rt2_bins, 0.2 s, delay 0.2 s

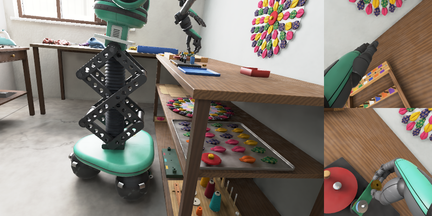R 429 88 887, 0 1 -100, 97 26 1, 19, tips 14 30 124, 24 63 125, 6 65 125, -10 43 56, -22 42 51. L 470 392 1054, 0 0 -100, -100 0 0, 29, tips 56 -104 74, 27 -143 97, 5 -153 102, -18 -145 97, -39 -121 88. Base. Camera 144 -1160 916, 10 94 -31, 99 -7 9

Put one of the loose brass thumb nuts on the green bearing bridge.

0 128 128 128 128 128 128 198 128 124 129 128 130 128 128 130 129 128 128 128 128 128 128 128 128 128 128 128 128 176 128 128 128 128 128 128 128 128 128 128 128 128 128 128 128 128 128 128
